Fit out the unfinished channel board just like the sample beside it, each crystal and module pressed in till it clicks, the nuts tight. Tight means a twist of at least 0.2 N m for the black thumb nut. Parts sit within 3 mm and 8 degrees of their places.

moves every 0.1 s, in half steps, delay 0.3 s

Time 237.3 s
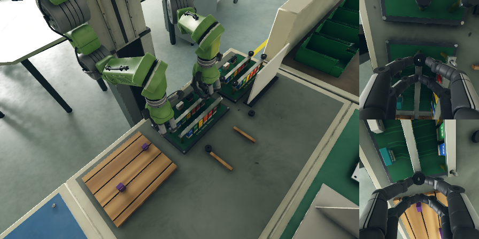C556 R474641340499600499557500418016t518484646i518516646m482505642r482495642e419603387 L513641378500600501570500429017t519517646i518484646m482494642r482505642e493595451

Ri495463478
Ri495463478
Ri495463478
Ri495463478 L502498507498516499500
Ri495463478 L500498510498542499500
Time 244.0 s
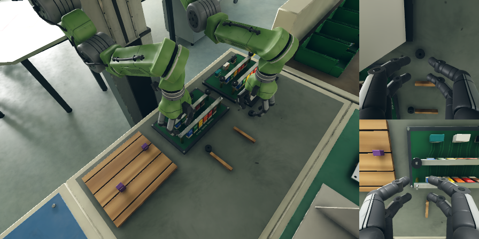C556 R488630336500600500561500579032t518476646i518524646m482524646r482476646e428589380 L556643359499600501572501430032t518524647i518476647m482477646r482524646e513587423

R523502493500396500500
R525500494498398499500
R524500496500398497500
R522502495501396498500
R523502493500396500500
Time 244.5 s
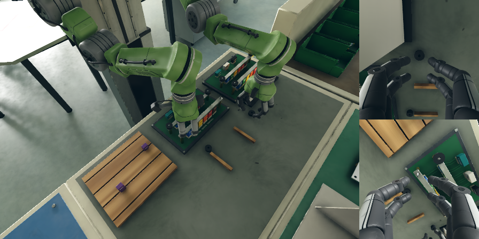C556 R495631334499600500472499596032t518476646i518524646m482524646r482476646e433586377 L556645359500600500572500430032t518524647i518476647m482477646r482524646e513588424

R523502493498398499500
R523502493498398499500
R522502495498396499500
R523502493500396500500
R523508493501396498500
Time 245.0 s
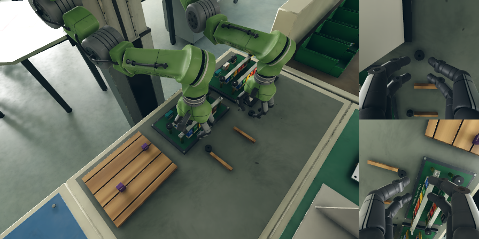C556 R501632332500600500406499535032t518476646i518524646m482524646r482476646e438582374 L556645359500600500572500430032t518524647i518476647m482477646r482524646e513588424

R525516494501396498500
R519532495498414499500
R512550497498440499500
R506552499500466500500
R502536501500486497500
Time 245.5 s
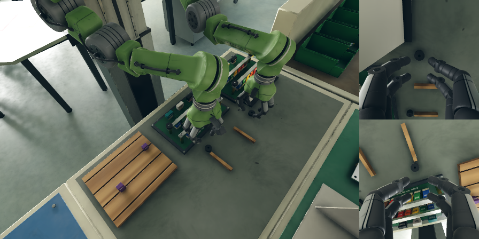C556 R508635330499600501417500445032t518476646i518524646m482524646r482476646e443578371 L556645359500600500572500430032t518524647i518476647m482477646r482524646e513588424

R499518502
hold
R497500500500500500500
hold
hold
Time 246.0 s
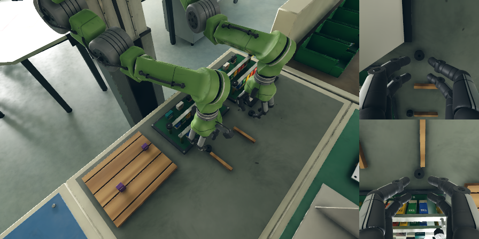C556 R510645330500600500430500428032t518476646i518524646m482524646r482476646e444581371 L556645359500600500572500430032t518524647i518476647m482477646r482524646e513588424

hold
L497498500
L497498498
hold
hold
R499502502 L498502503
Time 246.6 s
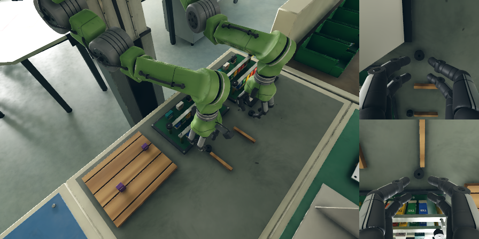C556 R510645329500600500430500428032t518476646i518524646m482524646r482476646e444581371 L556645359500600500572500430032t518524647i518476647m482477646r482524646e513588424

R499518502 L498518503500506500500
R499534502 L498534503500510500500
R499540502 L499540502500510500500
R499536502 L497536500
R499526502498502499500 L499526502
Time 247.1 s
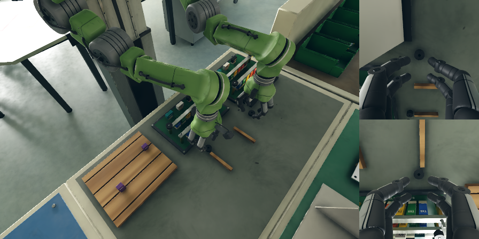C556 R510646329500600500430500428032t518476646i518524646m482524646r482476646e444581371 L555646359500600500571500429032t518524647i518476647m482477646r482524646e513589424

R498516503 L498514503
L498504503
hold
hold
hold
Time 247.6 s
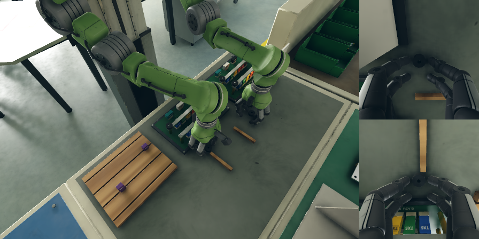C556 R510654329500600500430500429032t518476646i518524646m482524646r482476646e445584371 L555654359500600501567501426032t518524647i518476647m482477646r482524646e513590424

R498500499t500502500i500498500m500498500r500502500 Lt500496500i500503500m500502500r500498500
Rt500508500i500495500m500496500r500505500 L500498500t500494500i500505500m500504500r500495500
Rt500509500m500496500 Li500505500
R499496502t500504500i500495500m500496500r500505500 L499496502t500494500i500505500m500504500r500495500
R499486502t500504500i500495500m500496500r500505500 L499484502i500505500m500504500r500495500
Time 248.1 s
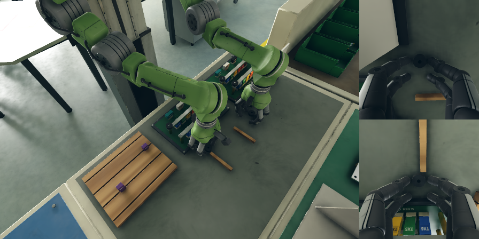C556 R510655329500600500430500429031t518477646i518523646m482523646r482477646e444584371 L555655359500600500568500426029t518522647i518477647m482477646r482523646e513591424

R498470503t500499500i500500499m500496500 L498466499500496500500t500499499i500500499m500504500r500495500
R489446504i500501500m500496500r500503500 L497438488500478500500t500498499i500502499m500502500r500499500
R477426507t500504499i500493498m500496499r500504499 L495420473500452500500t500493497i500509497m500505498r500495498
R456418514500502500500t500510497i500486496m500490496r500510496 L495432458500424500500t500489496i500515495m500510496r500490495
R440420518502504501500t500513495i500481493m500486494r500515493 L494456447500404500500t500486495i500519493m500514494r500485494
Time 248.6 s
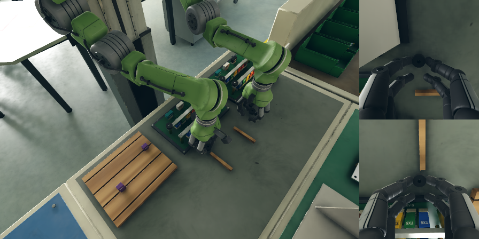C556 R509651329500600500430500429022t518482647i518520647m482517646r482484646e444583371 L555650359500600500570500428022t518518647i518480647m482483646r482516647e513590424

R427426521502506501500 L495476442500394500500r500489495
R423438523500506503500t500513495i500482494m500492497r500508497 L495482442500392500500i500519493r500494498
R433470521500506503500e456494529 L494486447500392500500
R449504516e467508522 L492484453498392499500
R471520510e483514512 L488486467498392499500
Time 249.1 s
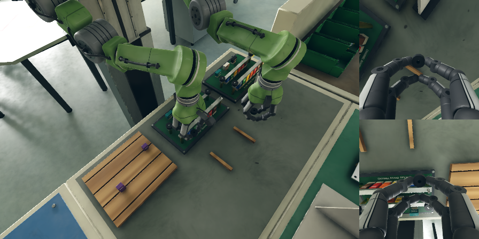C556 R498632333501600500428501431018t519484646i518518646m482507643r482494642e434578377 L554638348500600500599500487018t518515646i518481647m482493642r482506642e516581414

R488518506 L485484483498392499500
R498510503 L479486504500394500500
R498504503 L474486520499394502500
L467484538497392500500e479512537
L463484553500392500500
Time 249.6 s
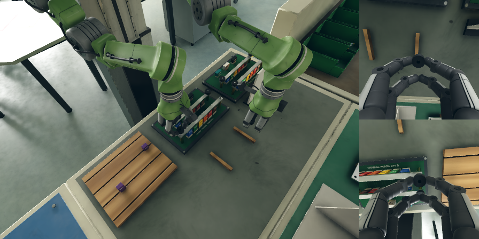C556 R487632336500600500426500432018t519484646i518518647m482507643r482495643e425579382 L551634337500600501558499581018t518515647i518481647m482493642r482506642e517572406

L462484561500392500500
L460484563502392501500
L462486564502392501500
L462486564502392501500
Ri500481493 L461486566502392501500
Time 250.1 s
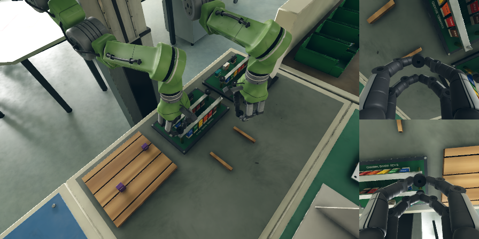C556 R486632336500600500426500432018t519484646i518518647m482507643r482495643e425579382 L542630348501600499466501594018t518515647i518481647m482493642r482506642e510573417

L461484566502392501500e470496560
L461488566502392501500e470508560
L460494563502394501500e473518557
L465512557502408501500e476516553
L472528545502428501500e481512544
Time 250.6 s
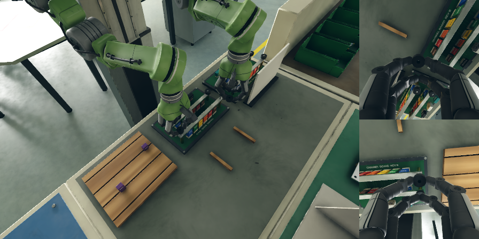C556 R486632336500600500426500432018t519484646i518518647m482507643r482495643e426579382 L532626365500600499403501525018t518515647i518481647m482493642r482506642e502572433

L485532526502458501500e489508524
Re500498500 L494526511502484501500e495510509
L498516503
L499504502500500500500
hold
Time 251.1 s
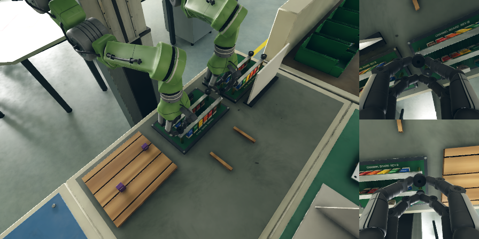C556 R486632336500600500426500432018t519484646i518518647m482507643r482495643e426579382 L526630375500600500407500464018t518515647i518481647m482493642r482506642e496575446

L499498502
R499500502500498500500 L499500502500496500500
R497508500500478500500 L494508498500476500500
R498516499502460501500 L491516495500460500500
R498516499500468500500 L492516497500468500500
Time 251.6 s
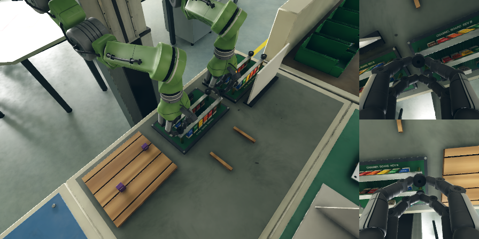C556 R487632336500600500426500432018t519484646i518518647m482507643r482495643e426579382 L526632375500600500407500462018t518515647i518481647m482493642r482506642e496576446

R499510502500486500500 L496510499
R496506502 L499506502
hold
R499498502
hold
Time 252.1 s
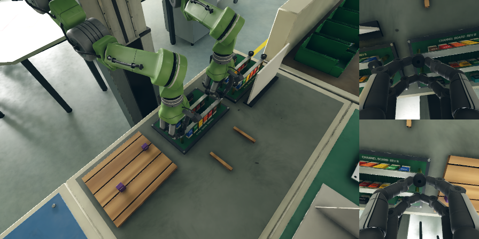C556 R486635335499600500442500419018t519484646i518518647m482507643r482495643e426579382 L525635374500600501417500444018t518515647i518481647m482493642r482506642e496576446

R499500502t500513495i500479491m500492497r500508497 L499500502t500486494i500521491m500507497r500494497
R499504502t500514494i500477490m500491495r500509495 L499504502t500485494i500523491m500508497r500492497
R499510502 L499510502i500523490m500509496r500492496
R499510502i500478491m500491496r500509496 L498510503
R500506503498508499500t500515494m500491496r500509496 L500506503498508499500r500492496
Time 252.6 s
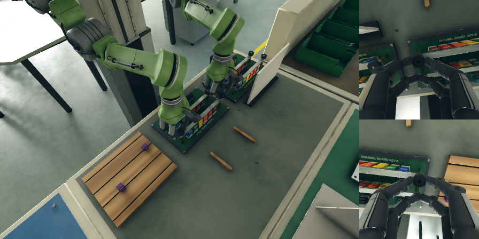C556 R486636335499600500442500419018t519484646i518518647m482507643r482495643e426579382 L525636374500600500417500444018t518515647i518481646m482493642r482506642e496576446

R505502507498546499500i500477490m500490496 L506502505498546499500m500508496
R510502510498588499500 L511502509500590500500
R514502511500612500500 L516502505500614500500
R517502508501616498500 L518502504500618500500
R516502502501616498500 L517500498500618500500
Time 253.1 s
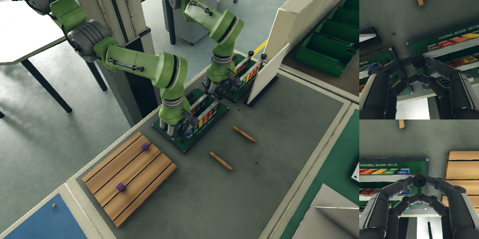C556 R487637336500600500425500433018t519484646i518518646m482507643r482495643e426581382 L525637375500600500407500463018t518515647i518482646m482494642r482505642e496578446

R516500500500616500500t500514495i500478491m500492496r500508496 L517500495500620500500
R515500497500616500500 L515502491501620498500
R513502493500616500500 L511500489501618498500
R511502489501616498500t500513495i500480492m500493497r500507497 L508500486500618500500
R510500487501616498500i500481493m500494497r500506497 L504502485500620500500
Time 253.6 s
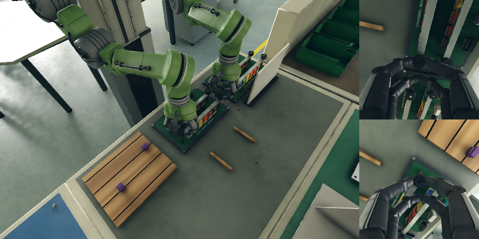C556 R491637337500600500405500531018t519484647i518517646m482506643r482495643e428586381 L530638375500600500423500564018t518515647i518482646m482494642r482505642e497581445

R504500485500616500500t500512495i500482493m500495497r500505497 L500500484500620500500
R501502486500616500500m500495498r500505498 L497500485500618500500
R497500485500616500500i500483494 L494502485500618500500
R494500485500616500500t500513495i500481493m500493497r500506497 L490500487498618499500
R490502487500616500500t500515494i500480492m500492496r500508496e505506494 L486500489498618499500
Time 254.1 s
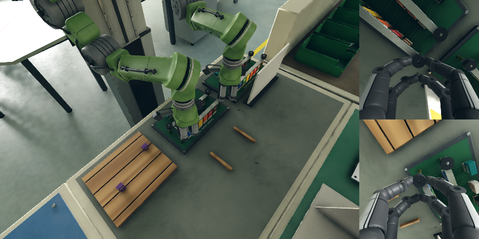C556 R494637333500600500479500598018t518484647i518517646m482507643r482495643e432590378 L532638370499600500519500598018t518515647i518482646m482494642r482505642e499584440

R489500489501616498500t500514494 L485500490500620500500
R485500490501616498500 L484500495500620500500
R482500494500616500500 L481500498500618500500
R481500498500616500500i500479491 L482500504498618499500
R482500501500616500500t500515494i500478490m500491495r500509495 L482500506498620499500
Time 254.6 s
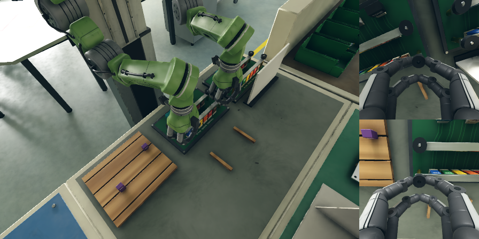C556 R493637329500600500574500567018t518484647i518518646m482507643r482495643e434593376 L529638367500600500595500530018t518515647i518482646m482494642r482505642e500588437

R481500505500614500500i500477490 L483500509500618500500
R483500509499614502500m500490495r500510495 L484500513500618500500
R483500512500616500500t501515494 L488500516500618500500
R486500514500616500500 L491500518500620500500
R489500517500616500500 L495500519500620500500
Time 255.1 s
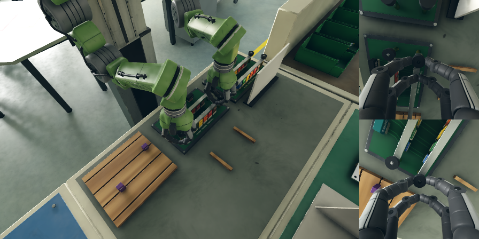C556 R488637328500600500595500470017t518485646i518518646m482506642r482495642e432597376 L525638367500600500572500431018t518515647i518482646m482494642r482505642e498591438

R494500518500606500500 L498500519500610500500
R496500512500568500500 L500500513500570500500
R498500506500526500500 L501500506502528501500
hold
L499500502500500500500
